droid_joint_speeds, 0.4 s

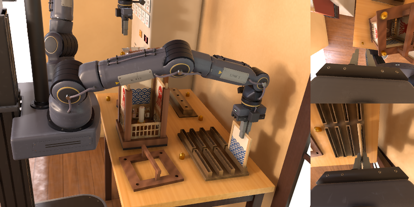R joints 11 69 8 36 -29 74 -87, 671 -305 147, 0 0 -100, 100 -7 0, 5. L joints -43 9 -66 97 -11 71 -20, 382 383 364, 1 0 -100, 0 -100 0, 20. Torso joints 549. Base. Camera -10 -1144 756, 32 84 -44, 94 -32 6

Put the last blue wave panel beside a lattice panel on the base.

[-0.02, -0.05, 0.00, -0.02, 0.01, 0.07, -0.01, 1.00, 0.00, 0.00, 0.00, 0.00, 0.00, 0.00, 0.00, 0.81, 0.000, 0.000, 0.000, 0.000]
